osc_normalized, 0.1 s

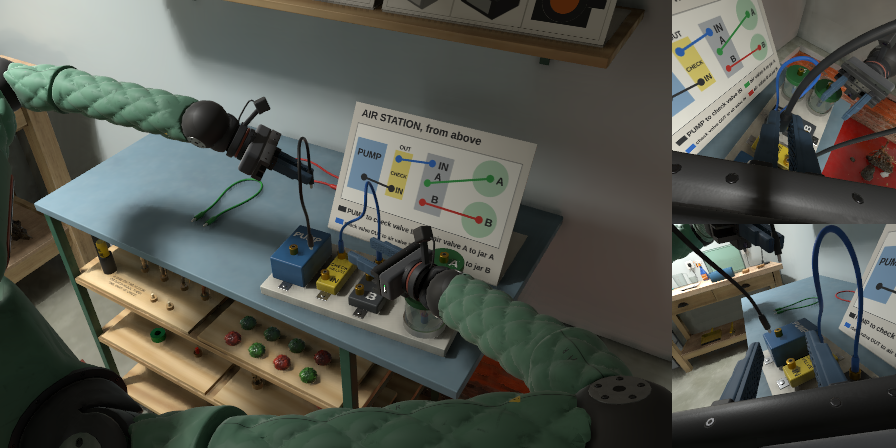R 654 -145 177, 13 98 -12, 99 -13 0, 46. L 682 21 266, 47 -73 -50, -84 -54 0, 11. Base. Camera -58 -732 941, 59 54 -60, 65 -76 -5

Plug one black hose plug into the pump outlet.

[0.000, 0.000, 0.000, 0.000, 0.000, 0.000, 0.17, 0.000, 0.000, 0.000, 0.000, 0.000, 0.000, 0.99, 0.000, 0.000, 0.000]
